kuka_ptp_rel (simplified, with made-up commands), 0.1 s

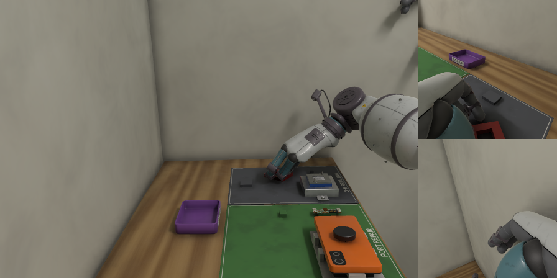R joints 51 14 7 126 47 -91 41, 679 -157 400, 25 73 -63, 96 -10 26, 119, tips 21 -14 152, 30 130 154, 6 130 155. L joints 65 1 -37 58 -23 -89 131, 946 118 8, 58 3 -81, 3 -100 -2, 31, tips 24 -23 135, 24 -94 137, 9 -54 92. Torso joints 511. Camera 402 949 397, 66 -70 -28, -74 -67 -6

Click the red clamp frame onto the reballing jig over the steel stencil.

L: PTP_REL {A1 0.06, A2 -0.05, A3 0.00, A4 -0.18, A5 -0.01, A6 0.10, A7 0.05}
L: GRIP(26.9)
L: SET_thumb({thumb_x 0.0, thumb_y -2.5, thumb_z -1.0})
L: SET_index({index_x 0.5, index_y 2.5, index_z -1.0})
